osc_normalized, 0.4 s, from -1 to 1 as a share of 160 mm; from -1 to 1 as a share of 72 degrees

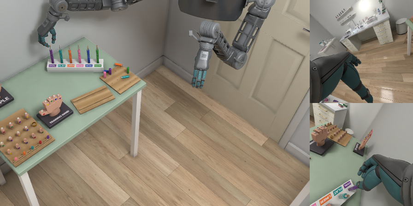R 308 -785 959, -7 7 -99, 73 -68 -10, 18, tips 14 30 125, 24 63 125, 7 63 125, -10 40 66. L 460 -3 1068, 0 0 -100, -100 0 0, 96, tips 15 12 123, 21 -106 124, 4 -106 125, -13 -107 122. Base. Camera 1718 -43 2301, -65 -7 -76, -19 98 7

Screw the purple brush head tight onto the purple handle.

[-0.111, -0.054, -0.221, -0.001, 0.002, 0.123, 0.63, 0.000, 0.000, 0.000, 0.000, 0.000, 0.000, 0.000, 0.000, 0.000, 0.000, 0.000, 0.000, 0.000, 0.000, 0.000, 0.000, 0.000, 0.000, -1.00, 0.000, 0.000, 0.000, 0.000, 0.000, 0.000, 0.000, 0.000, 0.000, 0.000, 0.000, 0.000, 0.000, 0.000, 0.000]
